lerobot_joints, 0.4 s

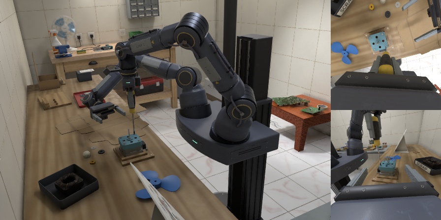R joints 45 62 33 74 22 92 54, 469 -198 131, -26 96 -7, 97 26 0, 110. L joints -29 41 24 85 -30 75 40, 402 -78 225, 0 0 -100, -37 -93 0, 29. Torso joints 501. Base. Camera 698 995 640, -36 -85 -38, -91 40 -5
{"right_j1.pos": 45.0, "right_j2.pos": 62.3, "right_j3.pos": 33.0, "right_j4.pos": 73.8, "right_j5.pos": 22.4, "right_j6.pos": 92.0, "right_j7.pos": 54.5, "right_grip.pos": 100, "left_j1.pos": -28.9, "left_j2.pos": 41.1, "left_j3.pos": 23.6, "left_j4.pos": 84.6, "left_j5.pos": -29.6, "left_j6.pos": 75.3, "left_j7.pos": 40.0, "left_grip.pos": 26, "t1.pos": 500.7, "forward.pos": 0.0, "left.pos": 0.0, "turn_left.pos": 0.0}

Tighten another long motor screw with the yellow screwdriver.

{"right_j1.pos": 45.0, "right_j2.pos": 62.3, "right_j3.pos": 33.0, "right_j4.pos": 73.8, "right_j5.pos": 22.4, "right_j6.pos": 92.1, "right_j7.pos": 54.5, "right_grip.pos": 100, "left_j1.pos": -21.8, "left_j2.pos": 43.6, "left_j3.pos": 34.7, "left_j4.pos": 84.7, "left_j5.pos": -36.5, "left_j6.pos": 78.1, "left_j7.pos": -12.3, "left_grip.pos": 0, "t1.pos": 500.6, "forward.pos": 0.1, "left.pos": 0.0, "turn_left.pos": 0.0}
